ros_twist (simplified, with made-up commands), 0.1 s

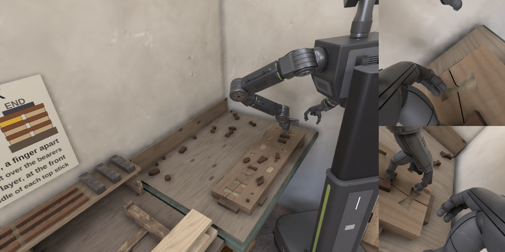R 267 -10 154, 4 2 -100, 86 50 5, 50, tips 13 8 104, 20 70 105, 5 71 106, -9 34 56, -18 33 50. L 309 120 82, 4 -3 -100, -81 59 -4, 50, tips 11 -8 103, 20 -70 106, 5 -71 105, -9 -34 55, -18 -33 50. Base. Camera -843 743 837, 88 -3 -47, -10 -99 -11

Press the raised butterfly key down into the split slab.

right_twist: {linear: {x: 0.000, y: 0.000, z: 0.000}, angular: {x: 0.00, y: 0.00, z: 0.00}}
right_gripper: {position: 0.050}
right_thumb: {thumb_x: 0.000, thumb_y: 0.000, thumb_z: 0.000}
right_index: {index_x: 0.000, index_y: 0.000, index_z: 0.000}
right_middle: {middle_x: 0.000, middle_y: 0.000, middle_z: 0.000}
right_ring: {ring_x: 0.000, ring_y: 0.000, ring_z: 0.000}
right_little: {little_x: 0.000, little_y: 0.000, little_z: 0.000}
left_twist: {linear: {x: 0.019, y: -0.013, z: -0.004}, angular: {x: 0.00, y: 0.00, z: 0.00}}
left_gripper: {position: 0.050}
left_thumb: {thumb_x: 0.000, thumb_y: 0.000, thumb_z: 0.000}
left_index: {index_x: 0.000, index_y: 0.000, index_z: 0.000}
left_middle: {middle_x: 0.000, middle_y: 0.000, middle_z: 0.000}
left_ring: {ring_x: 0.000, ring_y: 0.000, ring_z: 0.000}
left_little: {little_x: 0.000, little_y: 0.000, little_z: 0.000}
cmd_vel: {linear: {x: 0.000, y: 0.000}, angular: {z: 0.00}}
